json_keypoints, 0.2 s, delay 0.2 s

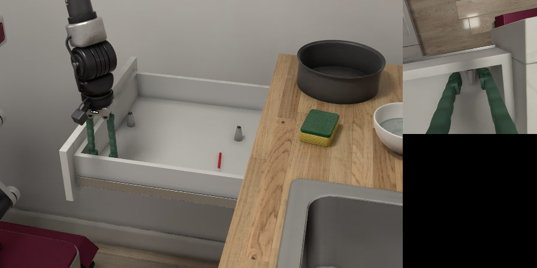R 531 -99 801, 0 0 -100, -100 -3 0, 29. Camera 1005 -1172 1613, -19 82 -54, 97 22 0
{"arm": {"points": [530.8, -98.2, 920.7, 555.4, -97.8, 800.7, 506.2, -99.3, 800.7]}}

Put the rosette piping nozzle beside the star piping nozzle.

{"arm": {"points": [547.6, -60.7, 956.5, 571.2, -53.5, 836.5, 524.4, -68.6, 836.5]}}
